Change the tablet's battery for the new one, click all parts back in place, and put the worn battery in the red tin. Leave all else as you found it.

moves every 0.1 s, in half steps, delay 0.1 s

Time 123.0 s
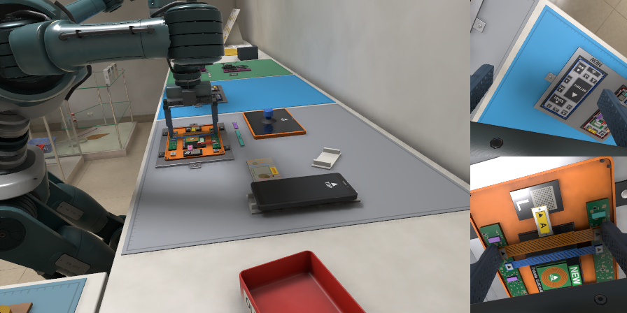C525 R471577456500600500599500511105e486510384 L449527515500600499454501589110e395489564

R500498500
hold
R500498500
R500488500
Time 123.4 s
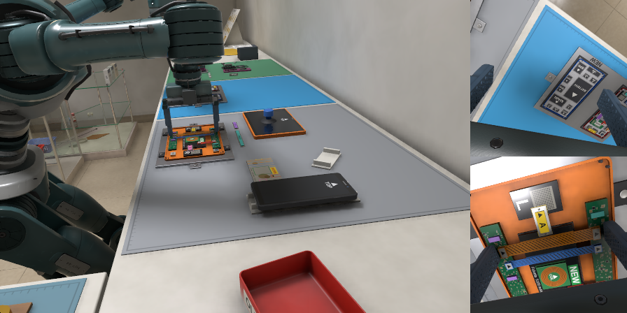C525 R471577456500600500599500511110e486510384 L449527515500600499454501589110e395489564

R504476502
R515472511
R530474525500500500460
R545484536500500500460
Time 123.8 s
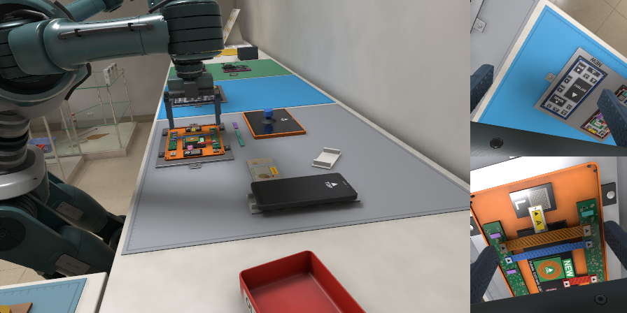C525 R473572458500600500599500511110e486508384 L449527515500600499454501589110e395489564

R554494545500500500460
R558498546500500500460e504496539
R558500546500500500460e502494543
R556500546501500498460
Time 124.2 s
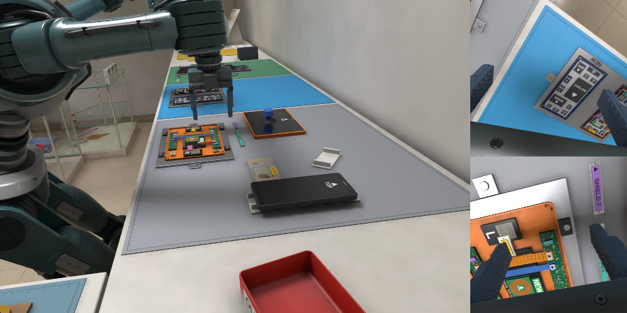C525 R485570467500600500599501511079e487507391 L449527515500600499454501589110e395489564

R555502543501500498460
R546504534503500499460
R534506527502500501465
R519510515
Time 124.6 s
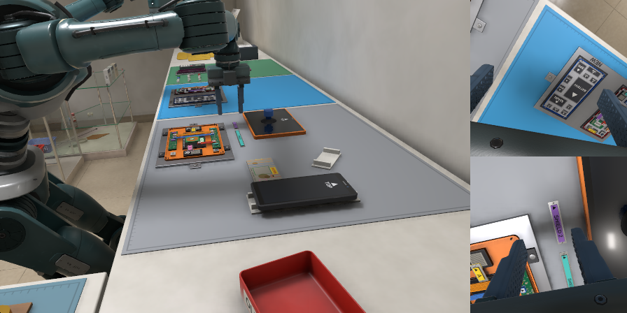C525 R496571475500600500599500511043e487508400 L449527515500600499454501589110e395489564

R509514509
R504512502501500498500
hold
hold
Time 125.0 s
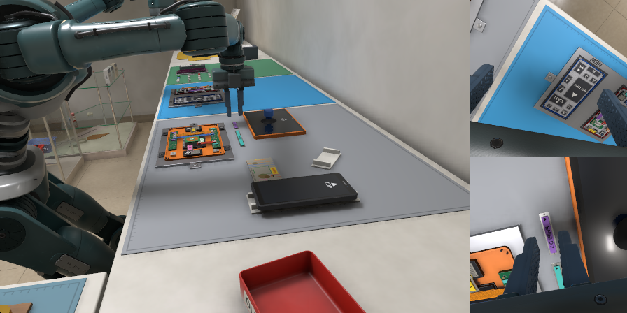C525 R498573477500600500599500511021e487509403 L449527515500600499454501589110e395489564

hold
R500512496500500500489
R501524494
R501528494
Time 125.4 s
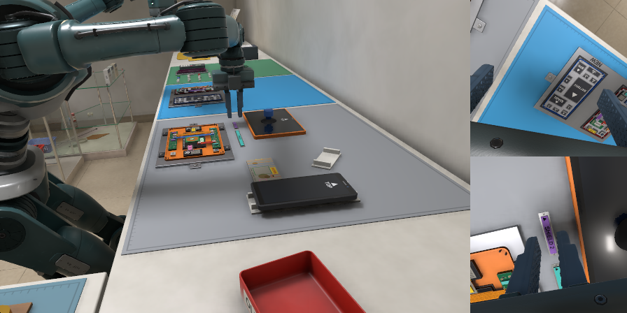C525 R498575476500600500599500511014e487510403 L449527515500600499454501589110e395490564

R501522498
R500516500
R500512500
R500508500
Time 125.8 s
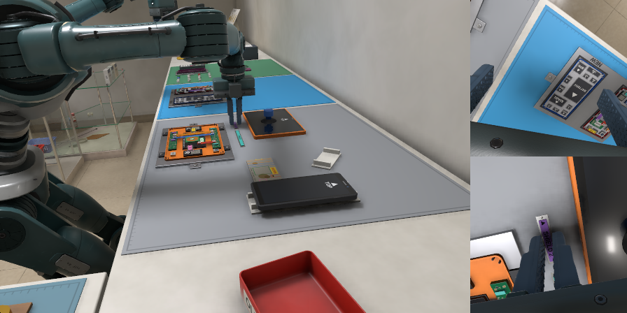C525 R499579476500600500599500512010e487512402 L449527515500600499454501589110e395490564

R500504500
hold
R500502500500502500490
hold
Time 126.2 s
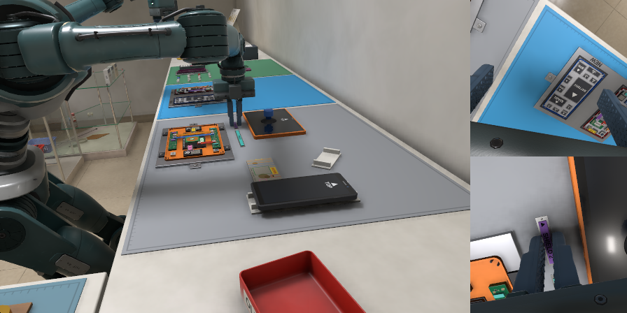C525 R499580476500600500599500511010e487513402 L449527515500600499454501589110e395490564

hold
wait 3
R500488500
R496472498
R481454489
